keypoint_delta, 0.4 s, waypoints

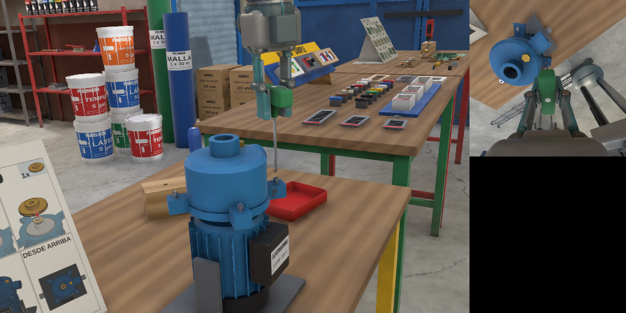R 50 135 630, 2 100 -2, 92 -1 38, 20. Base. Camera 451, -2 31 95, 100 5 0

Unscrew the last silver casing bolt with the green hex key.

R506496500505500535479500465 B500500500
